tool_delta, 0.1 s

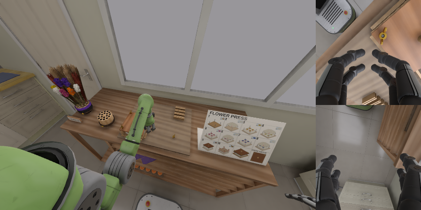R 586 604 -23, 0 100 0, 3 0 100, 126, tips 18 -74 147, 18 74 147, -18 74 147, -18 -74 147. L -65 628 408, 0 100 -1, -55 0 84, 13, tips 18 15 146, 18 -15 147, -18 -14 146, -18 14 146. Base. Camera 757, 0 70 72, 100 0 0

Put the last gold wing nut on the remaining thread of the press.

R500500500i500500500m500500500r500500500 L451469500500500489499t500499500i500500500m500500500r500500500 B500500500
